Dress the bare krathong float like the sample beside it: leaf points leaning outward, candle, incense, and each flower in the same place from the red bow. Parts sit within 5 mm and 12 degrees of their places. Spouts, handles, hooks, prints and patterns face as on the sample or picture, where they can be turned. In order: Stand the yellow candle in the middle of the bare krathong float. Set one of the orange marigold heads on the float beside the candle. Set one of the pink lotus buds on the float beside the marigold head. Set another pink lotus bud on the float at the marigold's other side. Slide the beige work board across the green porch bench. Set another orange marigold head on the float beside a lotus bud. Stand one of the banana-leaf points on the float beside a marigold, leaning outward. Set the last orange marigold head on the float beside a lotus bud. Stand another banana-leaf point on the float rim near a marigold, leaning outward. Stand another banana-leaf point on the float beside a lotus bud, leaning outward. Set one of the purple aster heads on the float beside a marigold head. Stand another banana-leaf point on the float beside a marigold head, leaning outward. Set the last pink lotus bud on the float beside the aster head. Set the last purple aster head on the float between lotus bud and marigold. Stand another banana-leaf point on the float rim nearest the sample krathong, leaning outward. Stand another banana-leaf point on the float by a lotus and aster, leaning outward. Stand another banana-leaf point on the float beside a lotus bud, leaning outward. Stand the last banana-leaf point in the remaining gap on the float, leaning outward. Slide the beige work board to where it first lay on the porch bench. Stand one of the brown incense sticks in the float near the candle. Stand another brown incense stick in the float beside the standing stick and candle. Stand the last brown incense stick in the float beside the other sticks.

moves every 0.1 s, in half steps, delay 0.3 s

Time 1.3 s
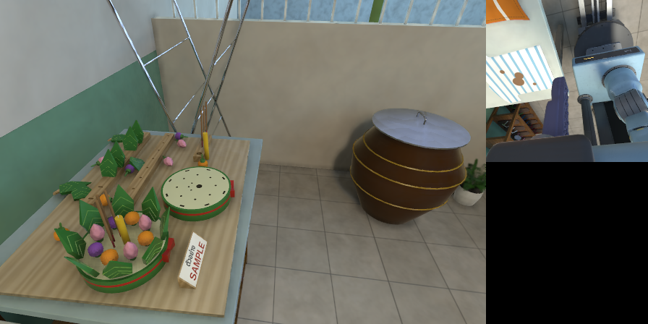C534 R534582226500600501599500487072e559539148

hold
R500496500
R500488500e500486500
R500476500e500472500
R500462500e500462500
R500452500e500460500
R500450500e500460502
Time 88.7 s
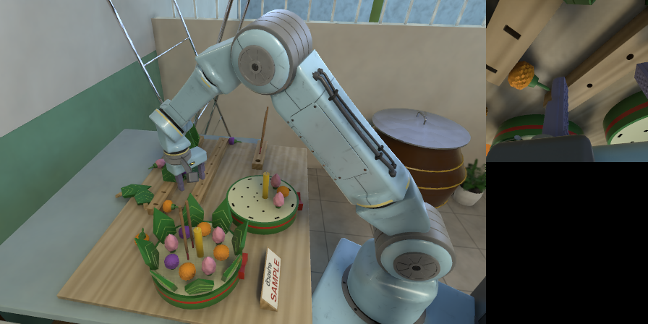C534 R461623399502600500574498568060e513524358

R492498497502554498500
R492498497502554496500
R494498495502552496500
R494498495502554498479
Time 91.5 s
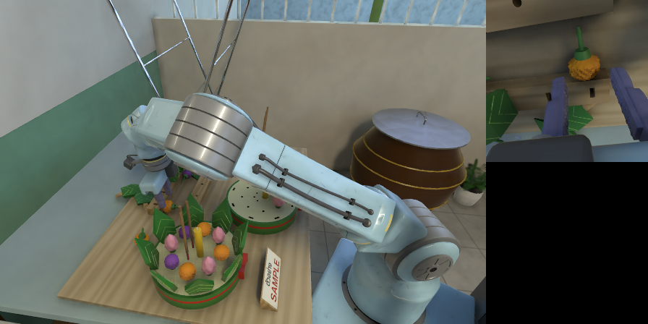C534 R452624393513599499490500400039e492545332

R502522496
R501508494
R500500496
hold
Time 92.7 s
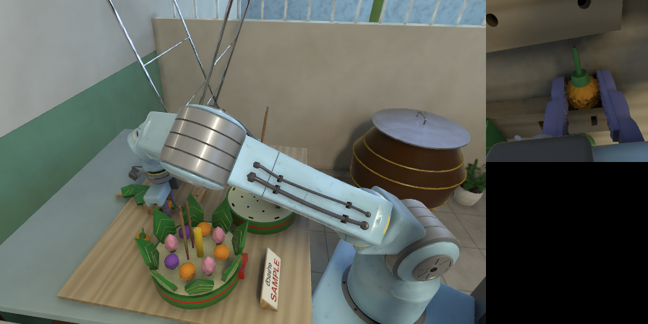C534 R454632392512599499489500401026e490549331

R500500500500500500495
hold
hold
hold
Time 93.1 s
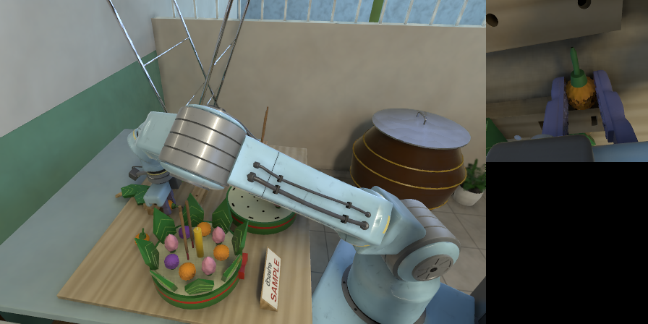C534 R454632392512599499489500401024e490549331

R500480500
R500462500498498500500
R506456501492492499500
R514460503486484497500
R524464502476472496500
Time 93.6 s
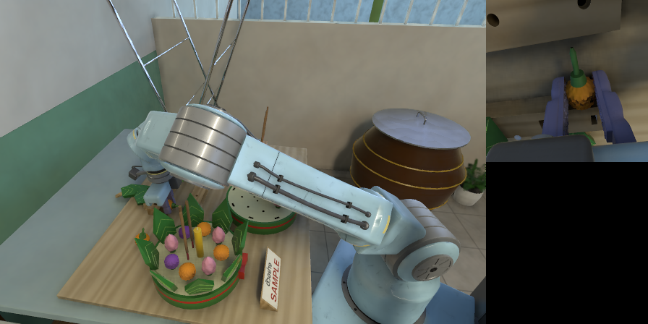C534 R454631392512599499489500401023e490548331

R532472503470464497500
R540478506466460499500
R542480504466460499500
R544484504466462501500
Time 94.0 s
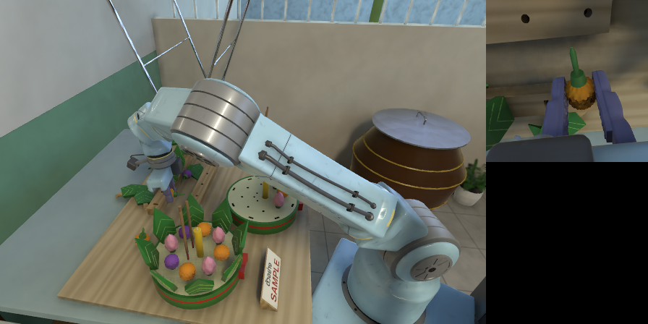C534 R457622392514598490501490401023e495541337

R544486506463462504500
R544486506461464506500
R546486506461464508500
R546488506463464510500
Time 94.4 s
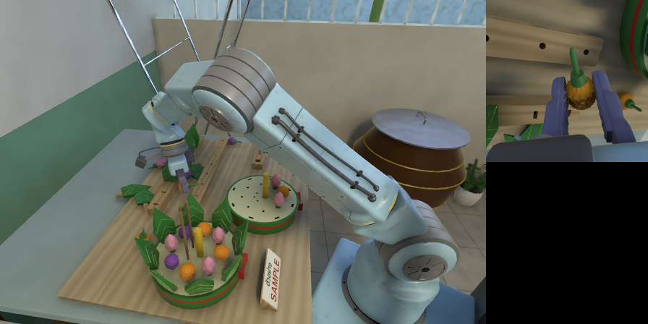C534 R466618393521593471530466411023e500535350

R544488506463466510500
R544488506461468512500
R545488508460468516500
R545490508460470518500
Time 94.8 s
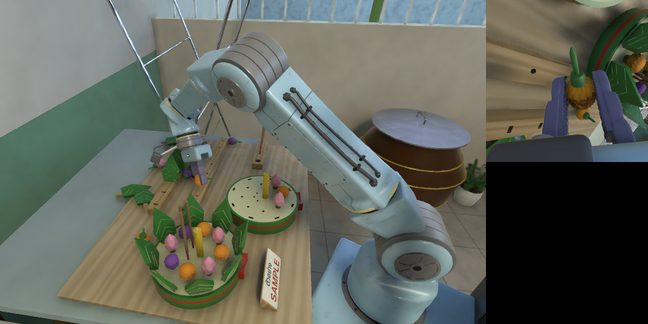C534 R476615395526584452555446436023e506532363

R545490508460472518500
R543490508460474518500
R544490506460476520500
R545490508457478524500
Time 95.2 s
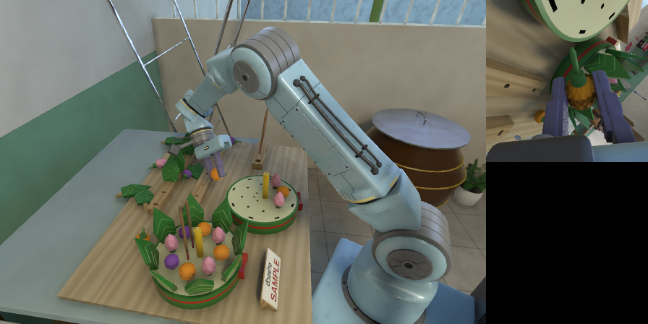C534 R486612396531570436573439469023e512532376

R545492508457480524500
R545492508457480526500
R543494508457482526500
R545494510457486528500
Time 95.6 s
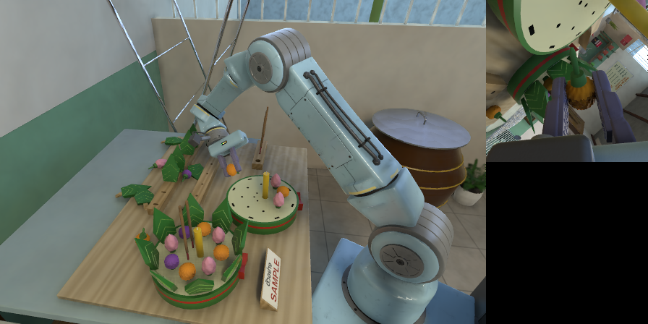C534 R496610398534553422585448502023e520534388

R543498510457488528500
R543504510459490528500
R537510510461492526500
R527518507470494521500
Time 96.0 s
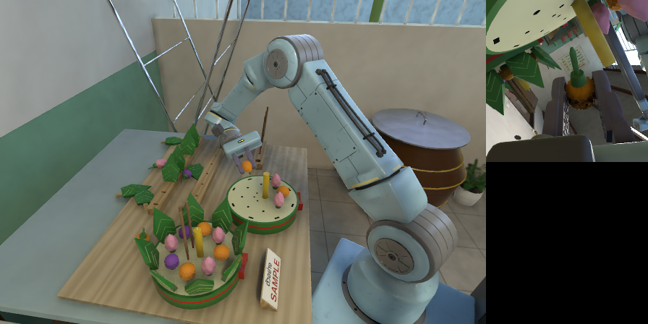C534 R505609400537533413591470527023e529538401

R516522504481496512500
R506516501491498505500
hold
hold
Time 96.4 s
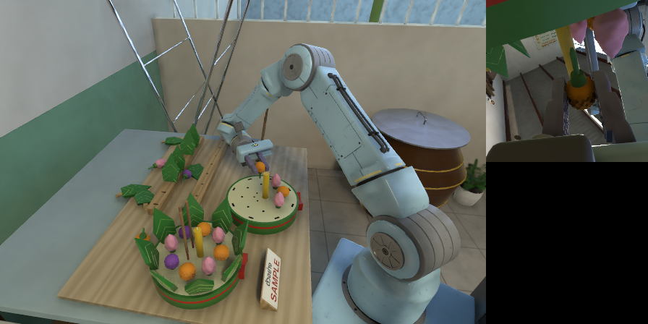C534 R514611402538515409593498538023e539545413

hold
R500506500502500502500
R500512502
R500514500502500502500
R502510500
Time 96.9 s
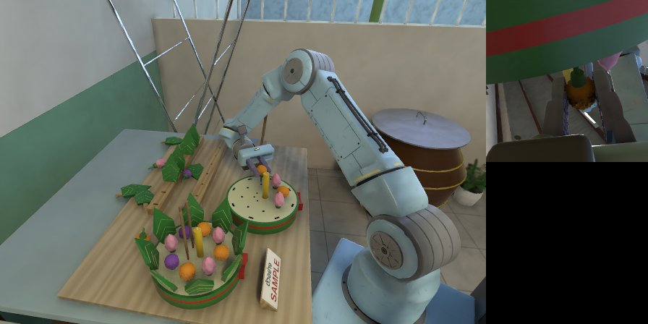C534 R514613402538512408592501539023e540548415

R502508498
R500510500
hold
hold
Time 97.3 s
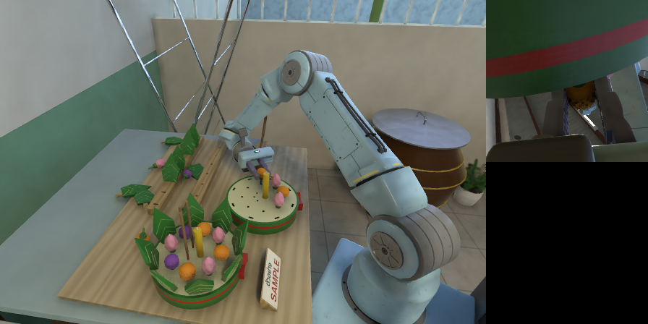C534 R514615402538514409592502539023e539549415

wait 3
R500504500
R500510500
R500518500
R500522498
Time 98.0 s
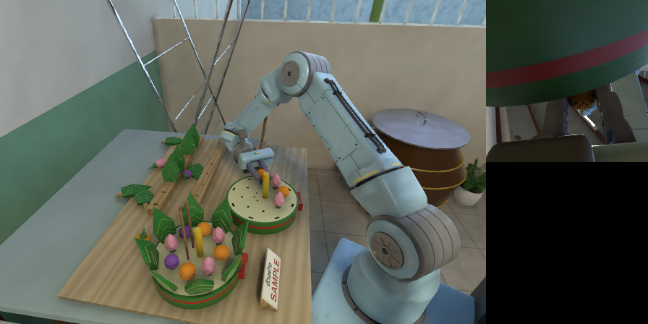C534 R515616402538514409592502539023e538549415

R500524500e486512499
R500518500
R500510500500500500512
R496506500
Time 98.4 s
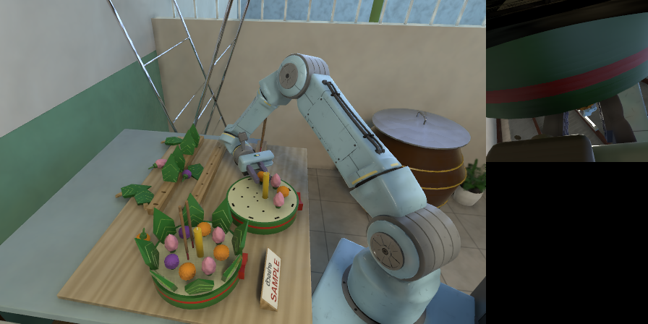C534 R515619402538514409592502539023e537551415

R494506497
hold
hold
hold
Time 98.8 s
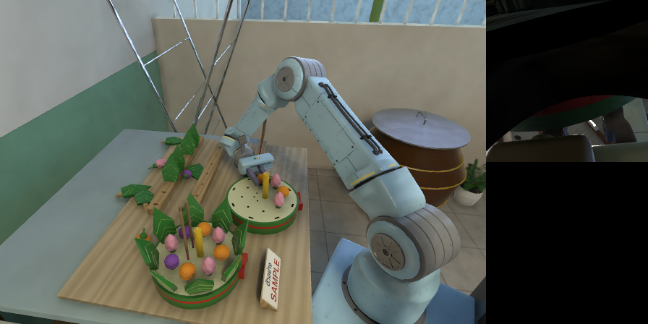C534 R514621402538513408592501538023e536552415

hold
hold
hold
hold
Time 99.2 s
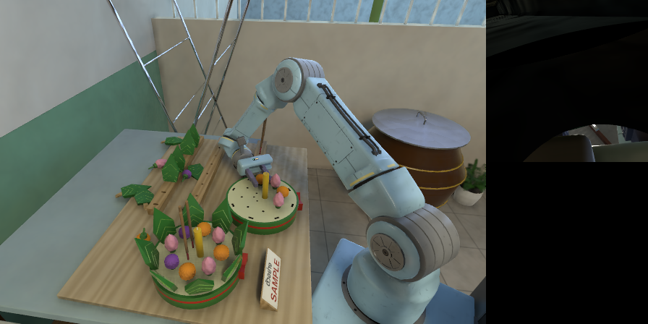C534 R514622402538513409592502539035e535552415

hold
hold
R498498500
R496498504
R488496521
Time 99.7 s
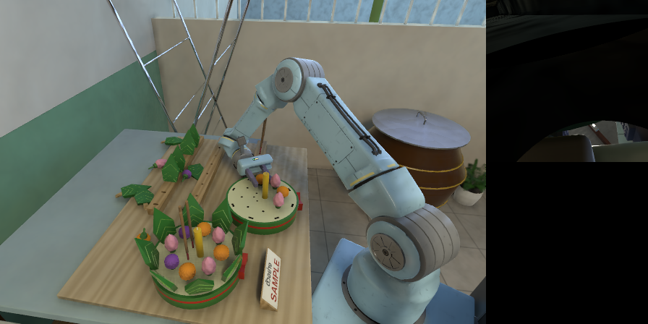C534 R514622402538514408592502539035e535552415

R482494540502500500500
R475486548510500501500
R467476547520502500500
R457468548534502501500
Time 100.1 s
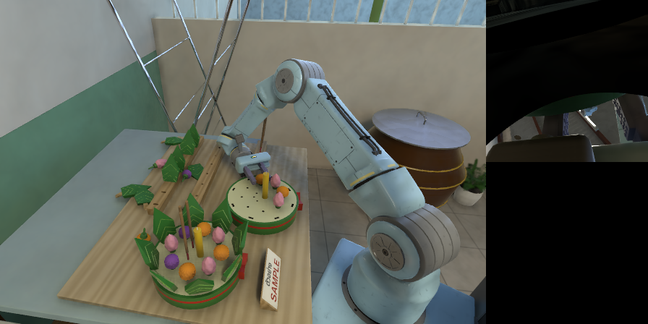C534 R512621405538514409592502539035e535554416

R449468553546502501526
R442468555552506501500
R440472554552508501500
R438476556552508503500
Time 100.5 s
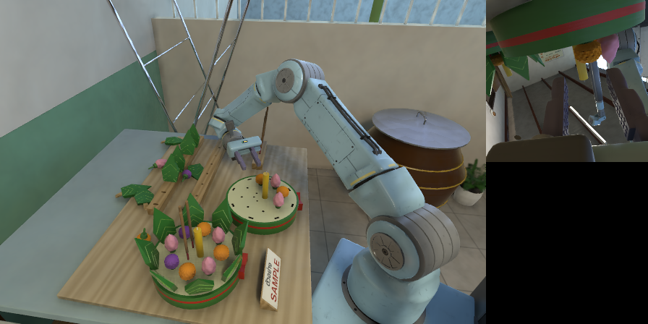C534 R504615416537532413593495538035e535554416

R434480558552508503500
R432482558552510505500
R432486558552510505500
R430490559552512507500
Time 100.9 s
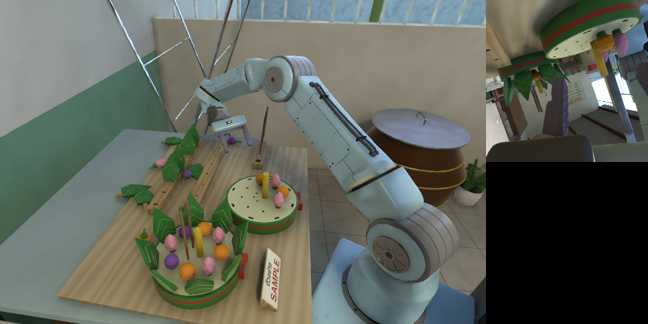C534 R490609428532564430594483528061e528550409

R428492561551514509500
R427494563551514509500
R427498565551514511500
R427504565549514513500
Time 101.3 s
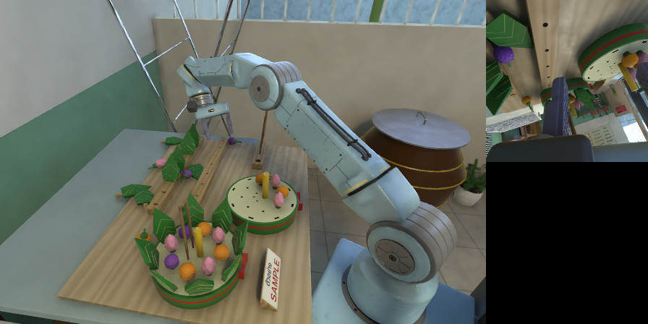C534 R475606441524587457597479513061e520552405

R429508563549516515500
R434522560547516515500
R444530555543514514500
R464538541529510511500
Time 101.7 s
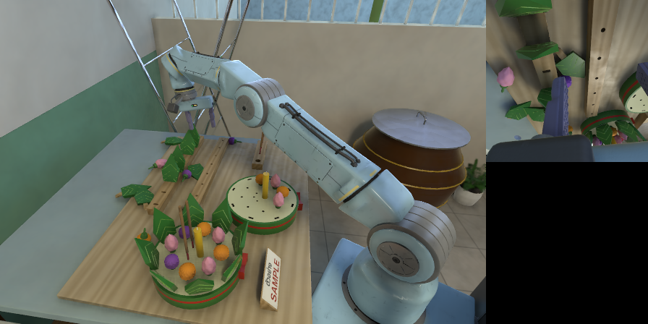C534 R460605455513599491599486496061e512562403

R482538522517504508500
R493526511
hold
hold
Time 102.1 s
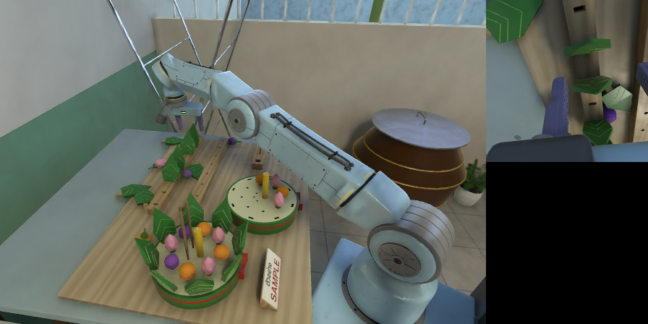C534 R450611464505599516599498485061e507568402

hold
R502518502498502500500
R503536506496502500500
R505542509
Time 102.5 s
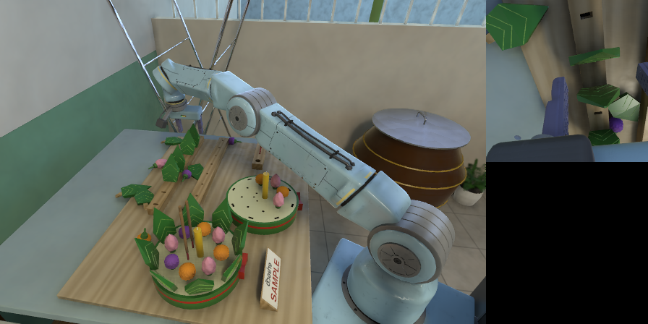C534 R449613465504598518599499485061e508567401

R505536507
R504520502
R504508500
R504500498
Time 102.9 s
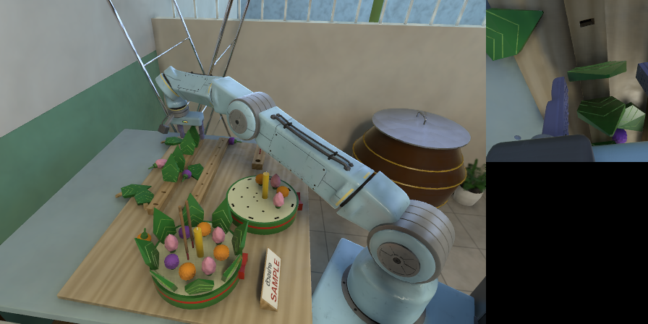C534 R450621466504599516599499484061e508570403

hold
hold
R500500500500502500478
hold
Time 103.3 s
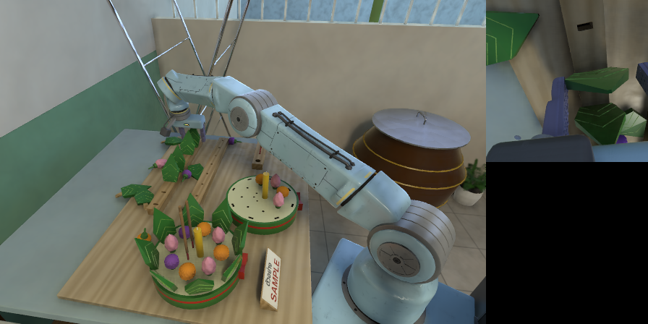C534 R451622466504599516599499484061e509568403

hold
hold
hold
hold
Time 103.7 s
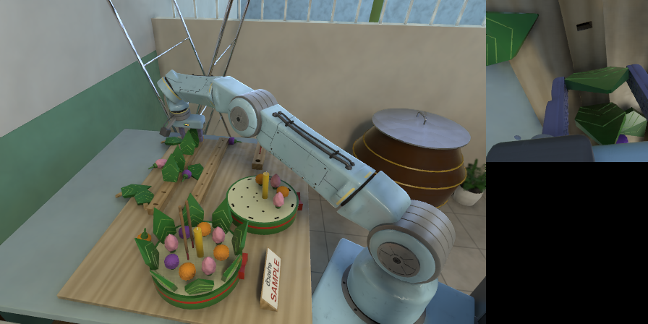C534 R451622466504599516599499483052e509568403

hold
R500502500500500500493
hold
hold
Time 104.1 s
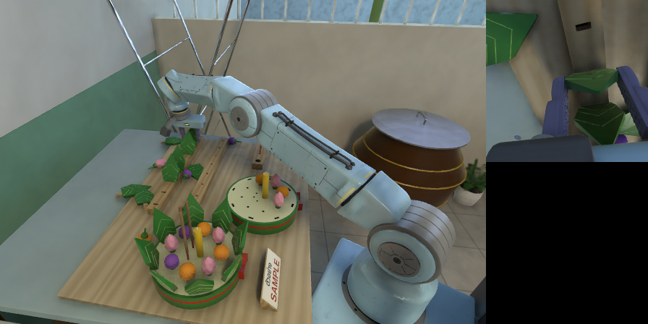C534 R451622466504599516599498483044e509568403

hold
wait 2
R498484504
R498464504
R500452504
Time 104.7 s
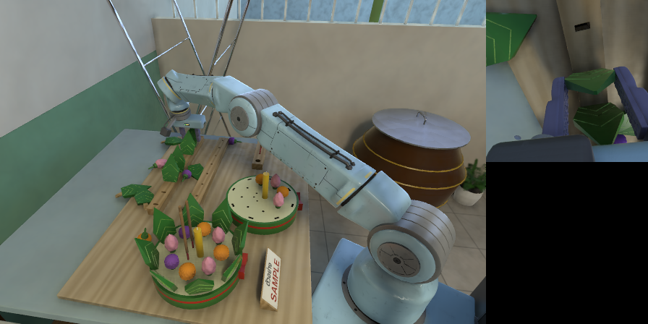C534 R451622466505599516599498483041e509568403

R502446504
R504432500500496500500
R509416493500492500506e502498498
R513412487502490500500e509460495
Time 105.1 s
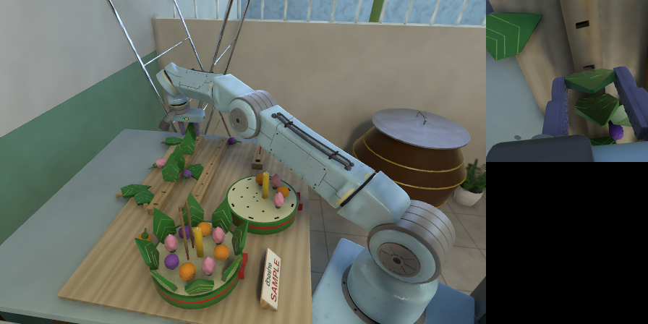C534 R451616467504599516599499483041e508569403

R516416483502490500500e520422484
R520416476502488502500
R525422470502488502500
R531428467500488500500
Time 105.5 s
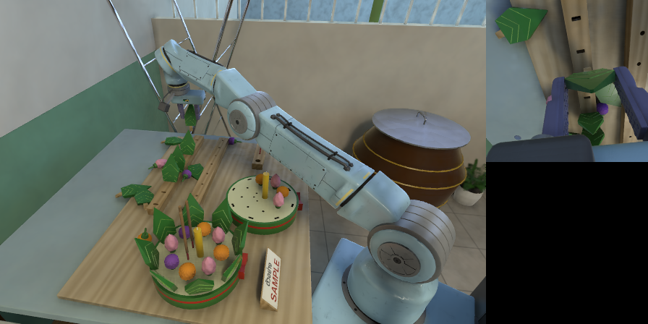C534 R453599466503599517599499488041e509568403

R536434457500486500500
R545436448502486500500
R552442439502486500500
R557454435502486500500
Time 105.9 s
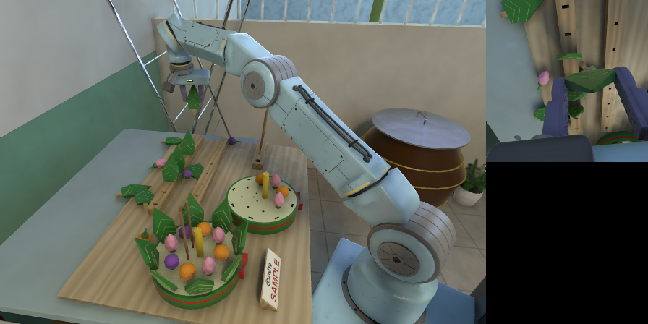C534 R458582460501598518600500497041e517545396

R561470430502486500500
R566482424502486500500
R566502424502486500500
R566518426502486500500
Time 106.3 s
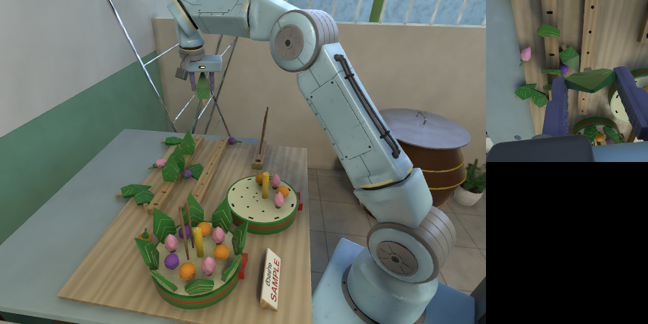C534 R469570448498598520600500508041e532522384

R561534428502484498500
R559548431502484498500
R552564441502486500500
R547574446502486500500
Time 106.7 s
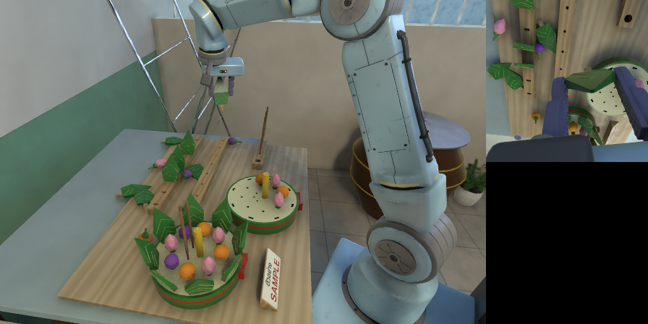C534 R484569431495598521598501519041e548507368

R539584456502486498500
R530588465502486498500
R523596474502486500500
R516592481502490500500
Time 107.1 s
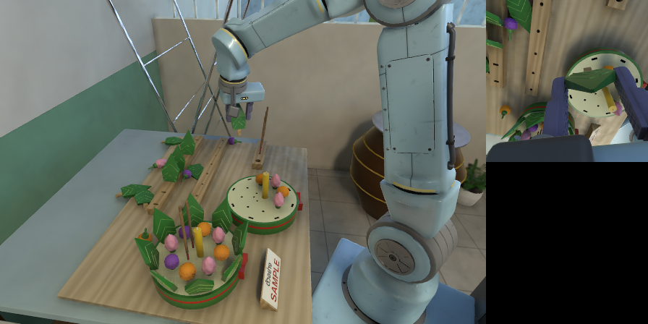C534 R495582418492597523595501530041e558502358

R509578489502494500500
R502558496
R502532498
hold
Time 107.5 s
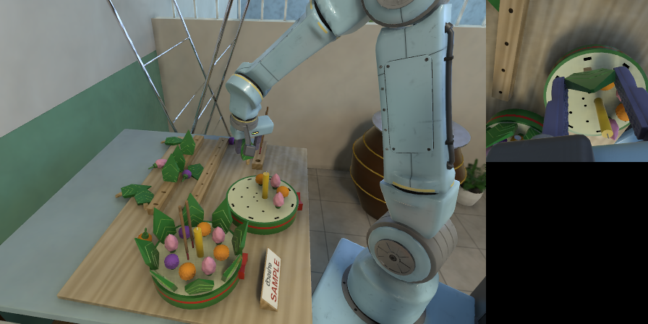C534 R501603411490597524592500539041e556502360

R500500500
hold
hold
hold
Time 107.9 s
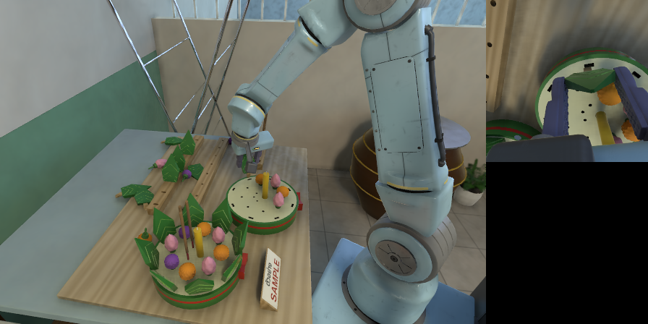C534 R501611411490597524592500540041e552504363

R504502500498502502500
R506504501496502504500
R504504502
R502506502
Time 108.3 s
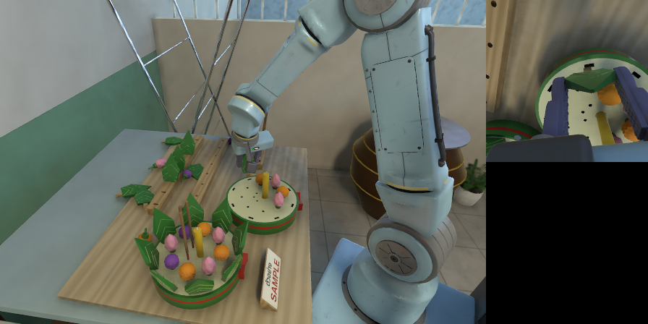C534 R501611411490597524592500540041e552504363

R500508500
R500510502
R500510502
R500508500
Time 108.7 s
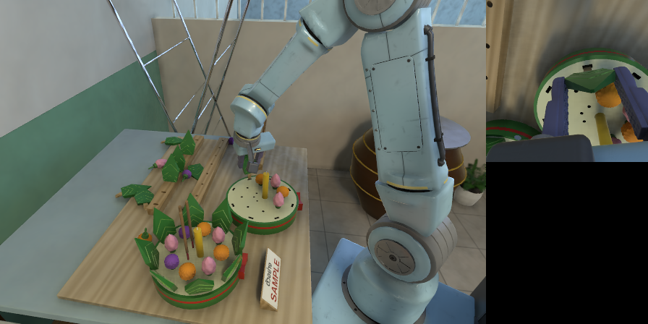C534 R502612411488597522592502539041e553504364

R500506498
hold
hold
hold
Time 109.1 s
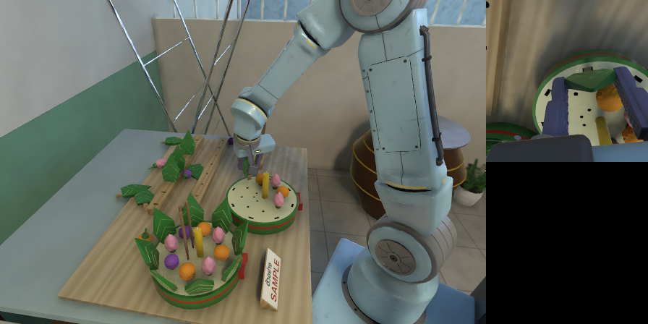C534 R502613411489597523592502539041e552505365

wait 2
R500508500
R500512500
R500512500
R500512498
R502512498
hold
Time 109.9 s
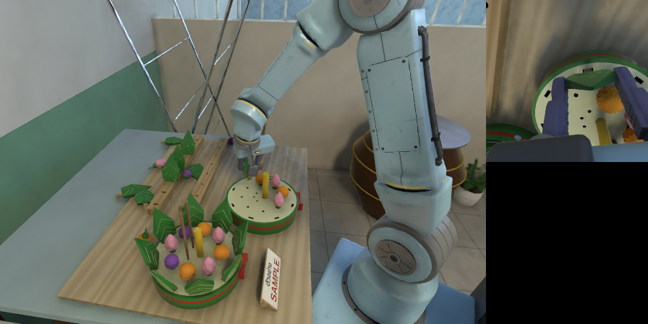C534 R502614411489597523592502539042e551505365

hold
hold
hold
hold
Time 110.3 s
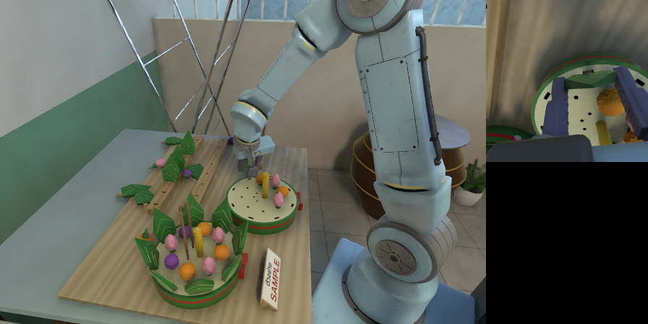C534 R502615412488597523592502539041e551505365

R500510496
R500514498
R500516498
R502516498
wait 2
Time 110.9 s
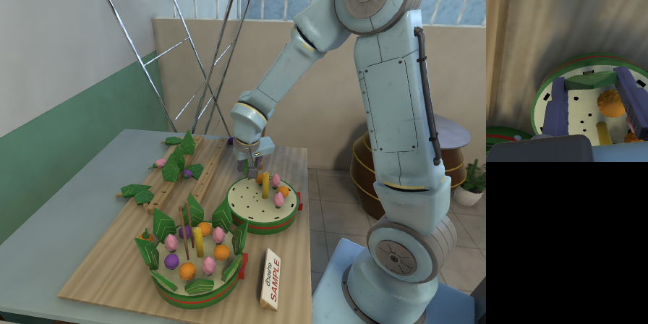C534 R502616412488597523592502539041e550506366

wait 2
R500508498
hold
R500510498
R502512498
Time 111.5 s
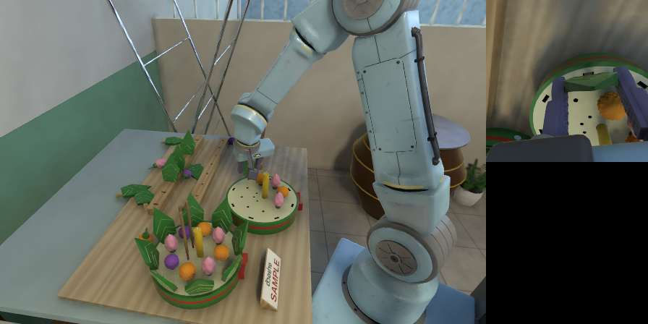C534 R502617412488597523592502539041e550506366

R502516498
R502516498
R502514498
hold
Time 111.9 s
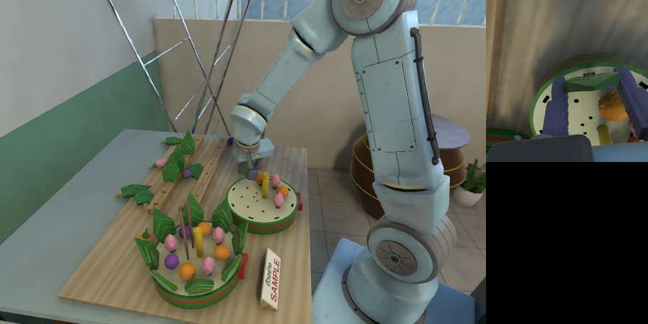C534 R502617412488597523592502539042e549506366

R502504498
R500500498498502500516
R496498498
R490498497
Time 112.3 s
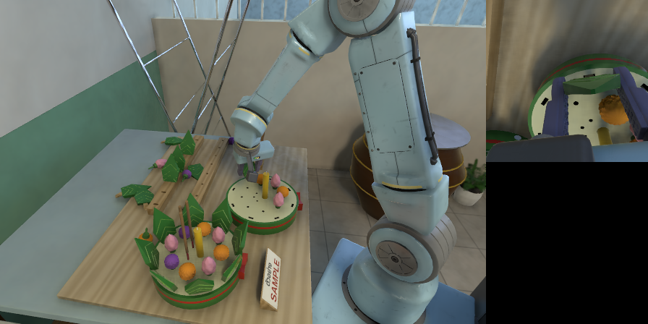C534 R502618411488597523592502540041e548507367

hold
hold
hold
hold
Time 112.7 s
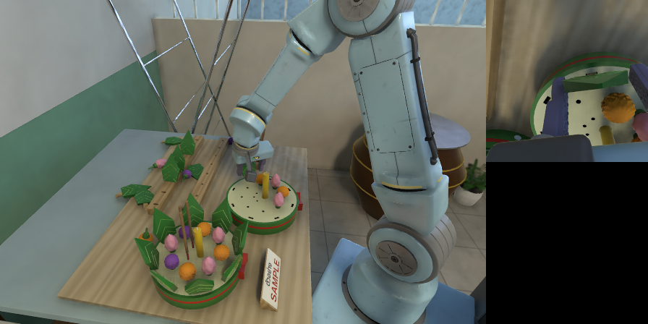C534 R501618411489597522592502539057e548507367

hold
R498500498
R498496498
R501478494
R505460492498500500500
R507450493490500495500
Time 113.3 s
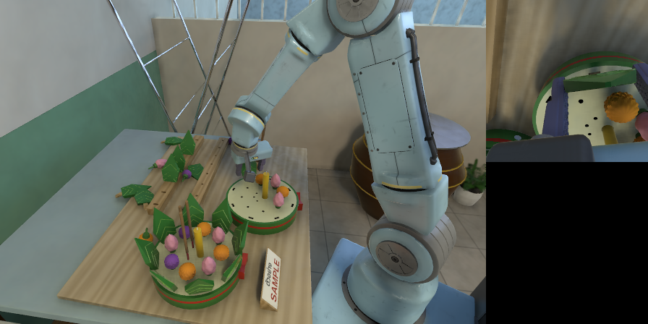C534 R500618411489597522592502539057e548507367

R508450501483500490500
R511450513471498487500e524502524
R514452523463498484500
R517454534458498482500
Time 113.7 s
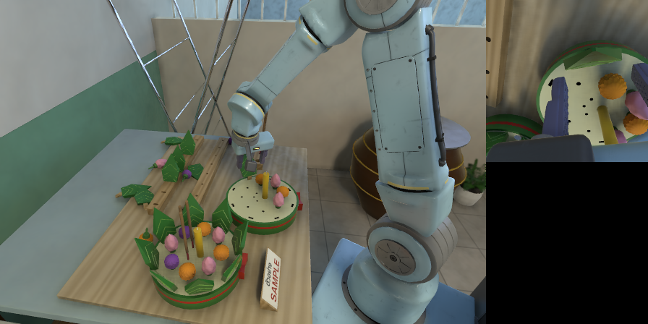C534 R502609409491598518592501538057e553504364

R515458536458498482500
R513480533469500485500
R510508523481500490500
R505516511
